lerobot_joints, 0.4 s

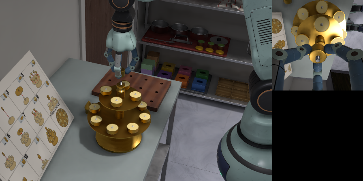R joints 10 7 101 1 64 -153, 429 -72 271, 0 -1 -100, -80 61 -1, 26, tips 0 -21 146, 19 11 146, -17 10 146. Torso joints 279. Base. Camera 394 942 901, -2 -82 -57, -100 -2 6
{"j1.pos": 9.6, "j2.pos": 7.1, "j3.pos": 101.0, "j4.pos": 1.1, "j5.pos": 64.2, "j6.pos": -152.6, "grip.pos": 18, "thumb_x.pos": 0.0, "thumb_y.pos": -21.2, "thumb_z.pos": 145.9, "index_x.pos": 19.0, "index_y.pos": 10.9, "index_z.pos": 145.9, "middle_x.pos": -17.3, "middle_y.pos": 9.9, "middle_z.pos": 145.7, "t1.pos": 279.0, "forward.pos": 0.0, "left.pos": 0.0, "turn_left.pos": 0.0}

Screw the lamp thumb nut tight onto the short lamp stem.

{"j1.pos": 8.4, "j2.pos": 6.7, "j3.pos": 103.1, "j4.pos": 1.2, "j5.pos": 62.8, "j6.pos": -151.9, "grip.pos": 8, "thumb_x.pos": 0.0, "thumb_y.pos": -10.8, "thumb_z.pos": 141.3, "index_x.pos": 5.2, "index_y.pos": 1.9, "index_z.pos": 139.1, "middle_x.pos": -3.5, "middle_y.pos": 2.9, "middle_z.pos": 138.9, "t1.pos": 279.0, "forward.pos": 0.0, "left.pos": 0.0, "turn_left.pos": 0.0}
